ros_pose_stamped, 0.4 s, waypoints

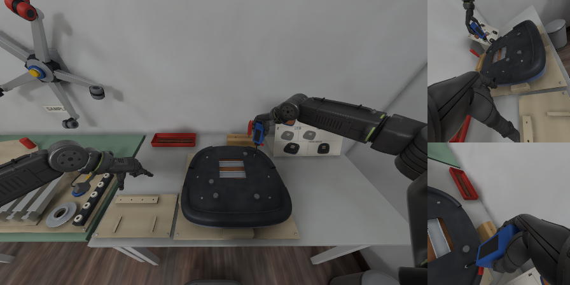R 643 -201 1048, 4 2 -100, 89 45 5, 36, tips 1 13 103, 19 59 105, 5 65 106, -11 68 102, -23 57 92. L 417 267 1010, 0 0 -100, -53 85 0, 60, tips 13 10 103, 13 -88 104, 5 -37 63, -9 -34 56, -18 -33 50. Base. Head 0 42. Camera 138 0 1443, 74 0 -67, 0 -100 0
right_pose: {position: {x: 0.6432, y: -0.2012, z: 1.0485}, orientation: {x: 0.524, y: 0.851, z: 0.021, w: 0.012}}
right_gripper: {position: 0.0359}
right_thumb: {thumb_x: 0.0007, thumb_y: 0.0134, thumb_z: 0.1028}
right_index: {index_x: 0.0187, index_y: 0.0593, index_z: 0.1050}
right_middle: {middle_x: 0.0050, middle_y: 0.0647, middle_z: 0.1057}
right_ring: {ring_x: -0.0106, ring_y: 0.0676, ring_z: 0.1022}
right_little: {little_x: -0.0233, little_y: 0.0574, little_z: 0.0919}
left_pose: {position: {x: 0.4172, y: 0.2671, z: 1.0099}, orientation: {x: 0.277, y: -0.961, z: 0.001, w: 0.001}}
left_gripper: {position: 0.0601}
left_thumb: {thumb_x: 0.0129, thumb_y: 0.0105, thumb_z: 0.1033}
left_index: {index_x: 0.0126, index_y: -0.0878, index_z: 0.1042}
left_middle: {middle_x: 0.0051, middle_y: -0.0366, middle_z: 0.0625}
left_ring: {ring_x: -0.0087, ring_y: -0.0341, ring_z: 0.0555}
left_little: {little_x: -0.0181, little_y: -0.0330, little_z: 0.0502}
base: {forward: 0.0000, left: 0.0000, turn_left: 0.000}
head: {pan: -0.001, tilt: 0.732}

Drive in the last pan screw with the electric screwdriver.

right_pose: {position: {x: 0.6423, y: -0.2008, z: 1.0393}, orientation: {x: 0.524, y: 0.851, z: 0.021, w: 0.012}}
right_gripper: {position: 0.0207}
right_thumb: {thumb_x: 0.0052, thumb_y: 0.0355, thumb_z: 0.0988}
right_index: {index_x: 0.0181, index_y: 0.0480, index_z: 0.1024}
right_middle: {middle_x: 0.0044, middle_y: 0.0542, middle_z: 0.1028}
right_ring: {ring_x: -0.0103, ring_y: 0.0631, ring_z: 0.1018}
right_little: {little_x: -0.0233, little_y: 0.0573, little_z: 0.0919}
left_pose: {position: {x: 0.4163, y: 0.2677, z: 1.0099}, orientation: {x: 0.277, y: -0.961, z: 0.001, w: 0.001}}
left_gripper: {position: 0.0604}
left_thumb: {thumb_x: 0.0133, thumb_y: 0.0100, thumb_z: 0.1033}
left_index: {index_x: 0.0126, index_y: -0.0891, index_z: 0.1041}
left_middle: {middle_x: 0.0055, middle_y: -0.0366, middle_z: 0.0630}
left_little: {little_x: -0.0179, little_y: -0.0331, little_z: 0.0502}
base: {forward: -0.0001, left: -0.0001, turn_left: 0.000}
